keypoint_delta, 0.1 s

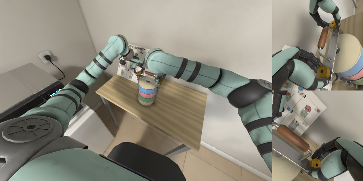R 129 356 384, 1 100 1, 66 -1 75, 19, tips 13 24 104, 20 54 105, 5 59 105. L 10 356 461, 0 100 0, -96 0 -28, 20, tips 13 -23 104, 20 -58 106, 6 -54 105. Base. Head 20 47. Camera 593, -1 76 66, 100 1 0

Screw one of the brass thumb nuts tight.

R499500499508499513495500487t500501500i500500500m501500500 L499501499513500509488500495t500500500i500501500 B500500500 E500500
